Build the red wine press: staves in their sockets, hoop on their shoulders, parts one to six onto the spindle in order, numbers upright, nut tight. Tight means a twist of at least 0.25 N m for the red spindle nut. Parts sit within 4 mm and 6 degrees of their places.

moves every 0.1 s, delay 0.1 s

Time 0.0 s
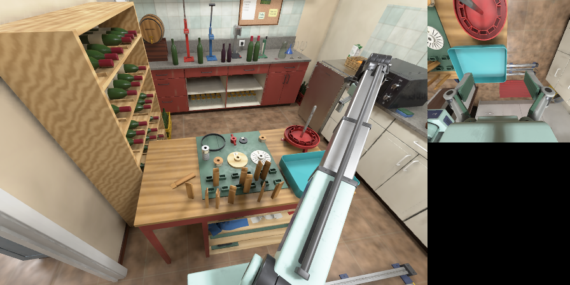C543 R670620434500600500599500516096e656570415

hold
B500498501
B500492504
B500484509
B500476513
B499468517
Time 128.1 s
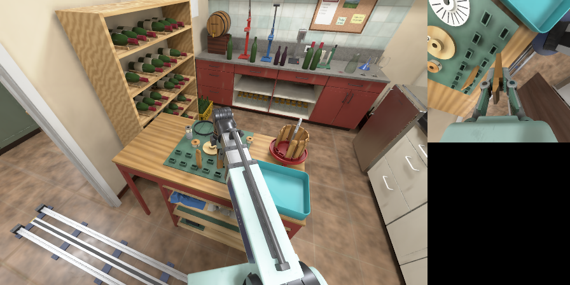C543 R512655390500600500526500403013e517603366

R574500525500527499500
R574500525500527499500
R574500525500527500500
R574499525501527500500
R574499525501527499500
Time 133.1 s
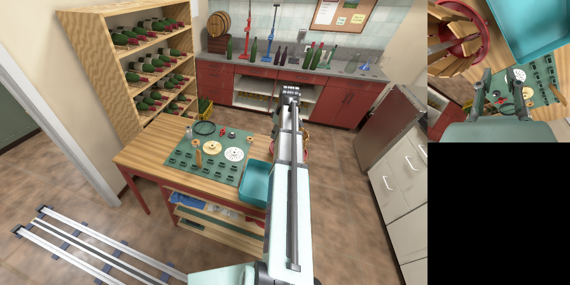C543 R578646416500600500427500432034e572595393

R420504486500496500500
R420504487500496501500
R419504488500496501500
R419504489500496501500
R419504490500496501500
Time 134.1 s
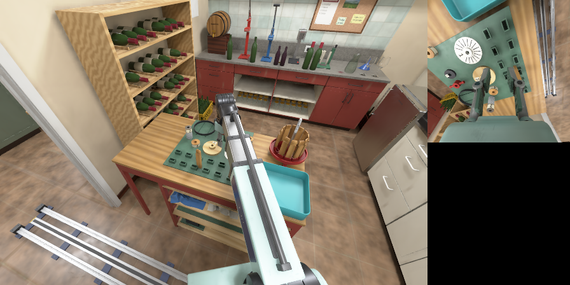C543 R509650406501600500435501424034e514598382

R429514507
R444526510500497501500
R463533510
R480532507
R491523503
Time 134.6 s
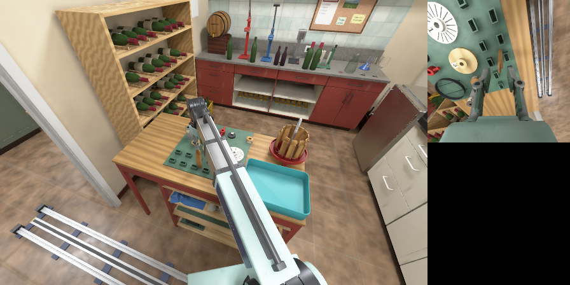C543 R482657409501600500439501421034e490604386

R498513501
hold
hold
R500500500
hold
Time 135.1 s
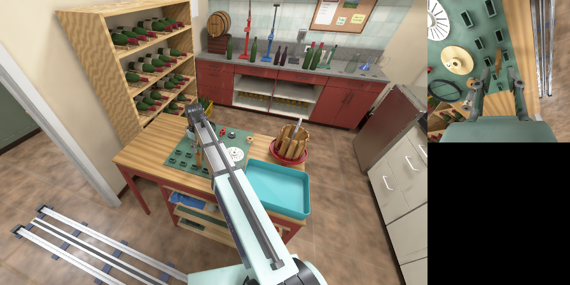C543 R480663410500600500439500421034e488609387

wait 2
R500508500
R500518500
R500531500
R500539500
R500538500
R500531500
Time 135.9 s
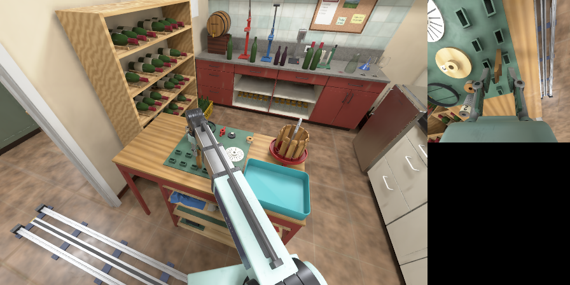C543 R479672410500600500439500421034e488616387

R500520500
R500512500
R500507500
hold
hold
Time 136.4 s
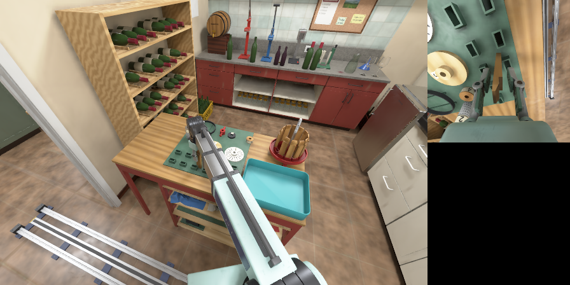C543 R479681410500600500439500421034e488624386

R500500500500500500466
hold
hold
hold
hold
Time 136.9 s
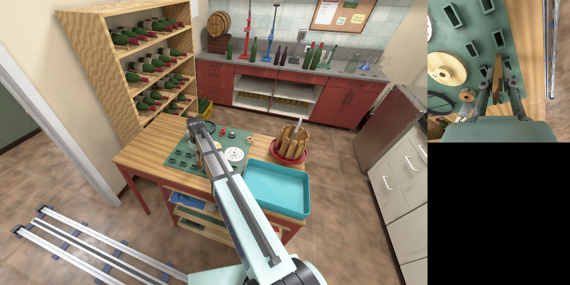C543 R479681410500600500439500421016e488625386

hold
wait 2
R500492500
R501482500
R502464500
R506450500500501500500
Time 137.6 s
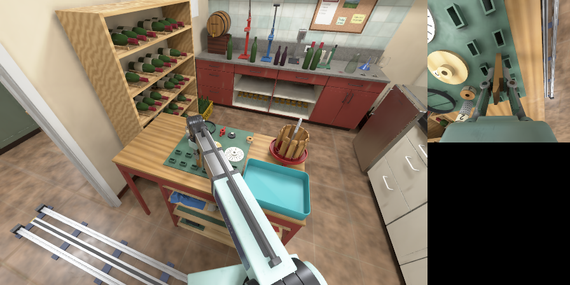C543 R480679410500600500439500421013e489623386

R519443503500504500500
R535445506500507500500
R555460509499510500500
R569475511499513500500
R577488512500514500500
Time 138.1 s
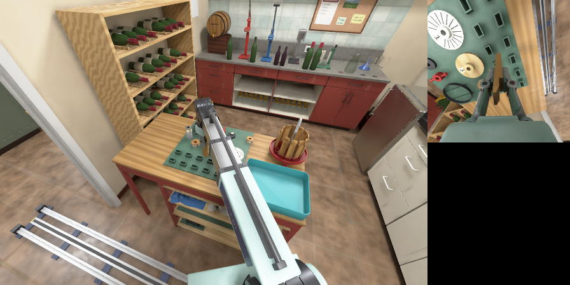C543 R493657412500600500433500426013e497605388

R579494513500515499500
R580496513500515499500
R580497513500516499500
R580497513500516499500
R580497513500515499500
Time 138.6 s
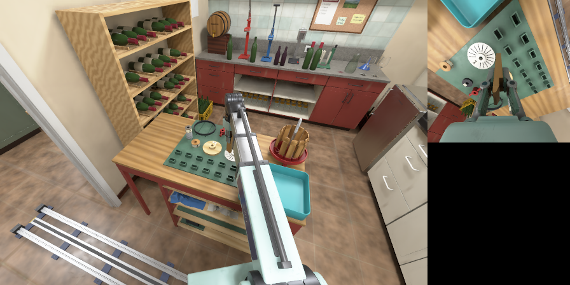C543 R526654418500600500418500443013e525602393

R580497513500515499500
R580497513500515500500
R580497513500515500500
R580497513500515500500
R580498513500515499500
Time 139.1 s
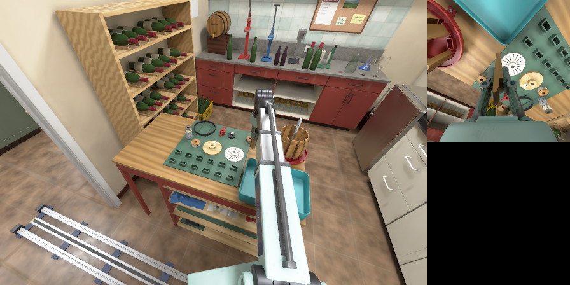C543 R560653423499600500407499463013e554600398

R577499512500515499500
R566508510500513499500
R552517508500510499500
R532523505500506499500
R516522503
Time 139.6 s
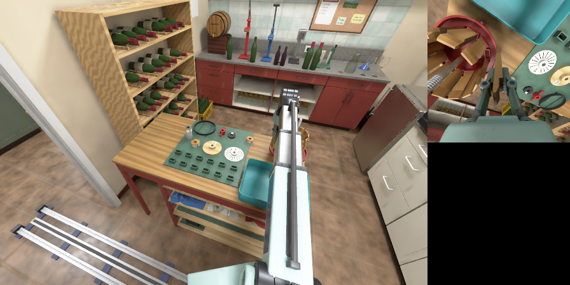C543 R588656428500600499402500481013e580602404

R506515501
hold
hold
R500501500
hold
hold
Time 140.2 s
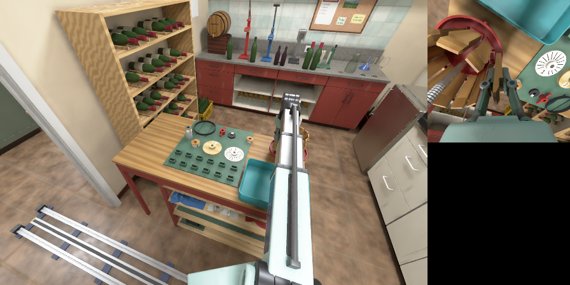C543 R591661428500600500402500482013e584607405

hold
R503499501
R507499502
R512499503
R514499503
R512503503
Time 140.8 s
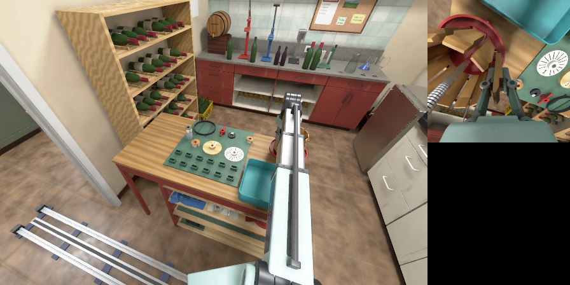C543 R593661429500600500402500482013e585607406

R508507502
R504511501
R501514500
R500515500
R500515500
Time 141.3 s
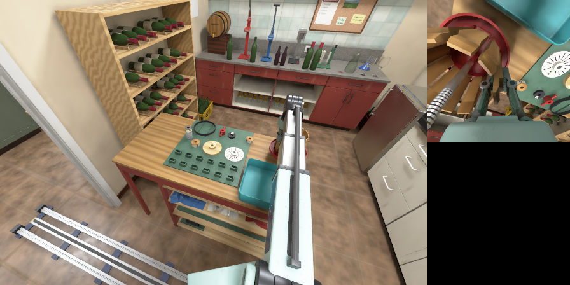C543 R596664430500600500402500482013e588609406

R500512500
R500509500
R500505500
hold
hold
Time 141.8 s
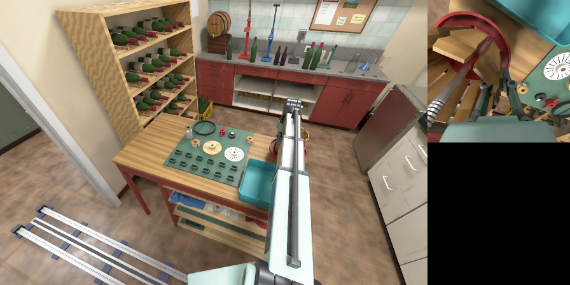C543 R596668430500600500402500482013e588613406

R500501500500500500517
hold
hold
hold
hold
hold
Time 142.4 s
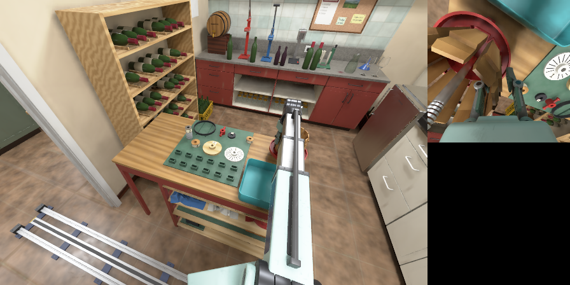C543 R596669430500600500402500482030e588614406

R500496500
R500489500
R500475500
R500458500
R495450503
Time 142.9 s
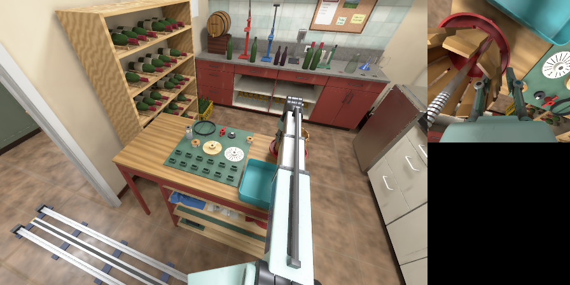C543 R596665430500600500402500482030e588611406

R487451509500499500500
R474466518500498500500
R460486528500496500500
R448504536500494500500
R441515542500493500500
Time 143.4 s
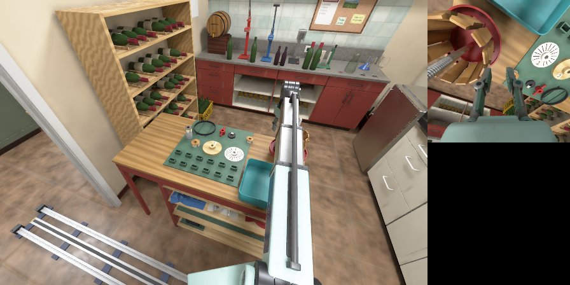C543 R587649436501600500402501479030e582596411

R438519545500493500500
R437520546500494501500
R437520546500493501500
R437520546500493501500
R438520546501493500500
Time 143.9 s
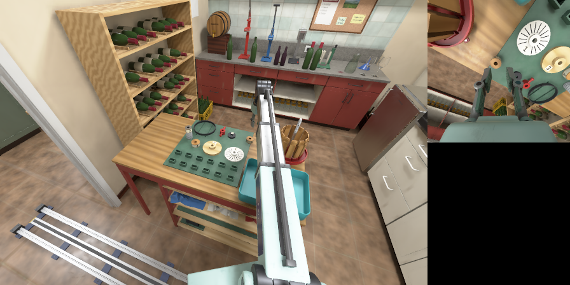C543 R561657455500600499405500469030e560602429

R438520546501493500500
R438521547500493500500
R438520548500493501500
R439520549500493501500
R440520549501493501500
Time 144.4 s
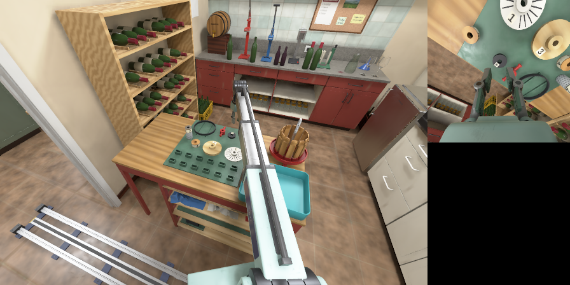C543 R534665475501600499408500460030e537610448

R441520549501493500500
R442520551501494500500
R444522553500494500500
R448523555500494500500
R459529551500494500500
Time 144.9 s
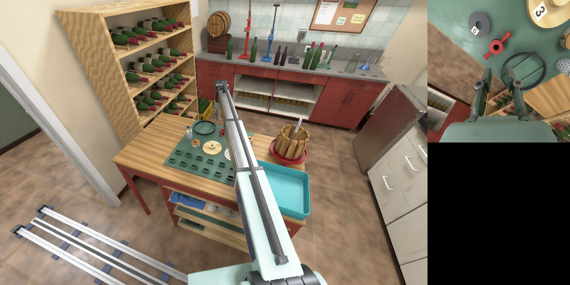C543 R510674496501600500413500451030e514617469

R474537542500495500500
R488540529
R496534516501498501500
R500524507
hold
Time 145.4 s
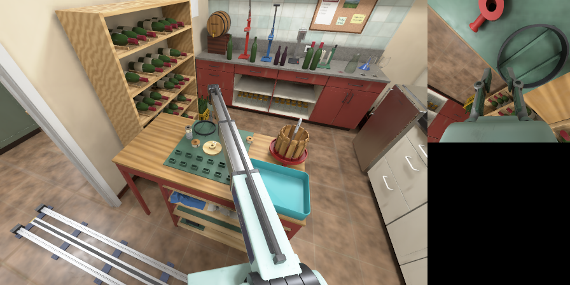C543 R501689511501600500416500446030e504630486

R501504500500500500500
hold
hold
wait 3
R500507500
R500514500
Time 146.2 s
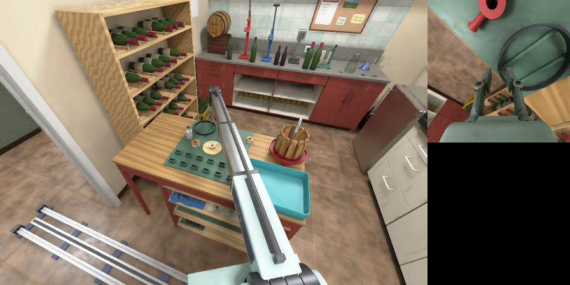C543 R501690511500600500416500446030e504633486

R500520501
R500521501
R500516500
R500511500
R500506500
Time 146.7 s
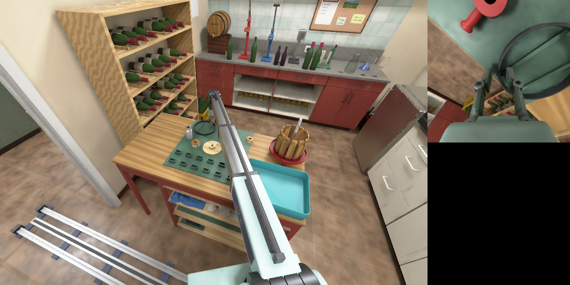C543 R501697511500600500416500446030e504639487

hold
hold
R500500500500500500470
hold
hold
hold
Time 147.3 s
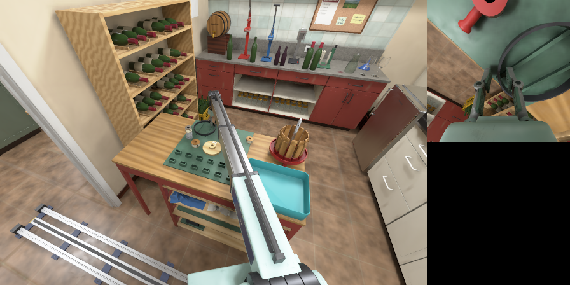C543 R501699511500600500416500446028e504640487

hold
hold
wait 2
R500492500
R501482499
R505463497
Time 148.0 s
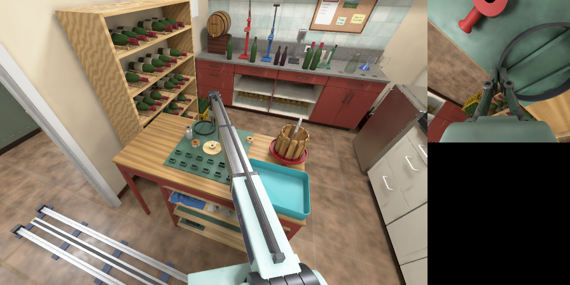C543 R501699511500600500416500446003e504640486

R512448493
R527441486
R541443478
R554450471
R562457468
